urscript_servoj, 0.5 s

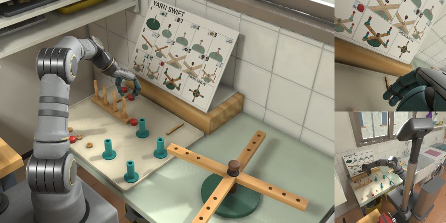R joints -41 32 -3 85 -40 63 100, 503 228 143, 0 -1 -100, 74 -67 0, 26, tips 13 20 104, 18 58 105, 3 59 105. Torso joints 579. Base. Camera -265 -717 991, 57 56 -61, 70 -72 0
servoj([-0.7193, 0.5597, -0.0498, 1.4891, -0.7022, 1.0993, 1.7451])
rq_move(173)
set_thumb([0.013, 0.020, 0.104])
set_index([0.018, 0.058, 0.105])
set_middle([0.003, 0.059, 0.105])
set_torso([0.579])
set_base([0.000, 0.000, 0.0000])

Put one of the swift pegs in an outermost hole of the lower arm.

servoj([-0.7491, 0.6217, -0.0372, 1.4272, -0.7078, 1.0987, 1.7606])
set_thumb([0.012, 0.020, 0.105])
set_index([0.017, 0.058, 0.105])
set_middle([0.003, 0.059, 0.106])
set_base([0.000, 0.000, -0.0004])
